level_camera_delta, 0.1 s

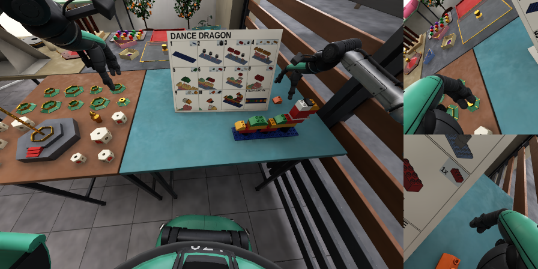R 358 371 507, 0 100 0, -10 0 99, 96, tips 15 -12 123, 24 105 125, 6 106 126, -10 41 66, -22 39 59. L -264 226 365, -1 100 0, 23 0 -97, 60, tips 15 -9 125, 23 -84 126, 6 -84 125, -10 -41 66, -22 -39 60. Base. Head 3 44. Camera 1226, -1 82 57, 100 1 0

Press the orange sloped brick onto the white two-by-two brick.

R501510499t500505502i500497501m500500499r500500499l501500499 L500500500500500500501t500499500i500500500m500500500r500500499l500500500
